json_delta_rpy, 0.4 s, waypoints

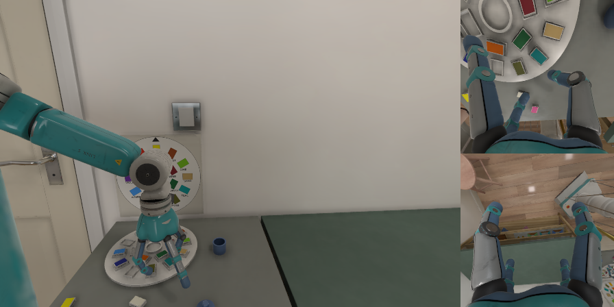R 360 -453 404, 0 0 -100, 0 100 0, 126, tips 0 -73 123, 72 0 123, 0 72 123, -72 0 123. L 282 461 54, 0 -1 -100, 100 6 0, 45, tips 0 31 123, 93 0 111, 0 -28 124, -95 0 110. Base. Head 49 15. Camera 137 70 399, 64 73 -25, 75 -66 0

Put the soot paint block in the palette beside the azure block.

{"left": {"position": {"x": 4.3, "y": -116.0, "z": -0.3}, "rotation": {"roll": 0.1, "pitch": 0.0, "yaw": -22.3}, "grip": 0.42, "thumb": {"thumb_x": 0.0, "thumb_y": 2.5, "thumb_z": -0.6}, "index": {"index_x": 2.1, "index_y": 0.0, "index_z": -2.1}, "middle": {"middle_x": 0.0, "middle_y": -5.4, "middle_z": -0.3}, "ring": {"ring_x": -1.6, "ring_y": 0.0, "ring_z": -1.4}}}
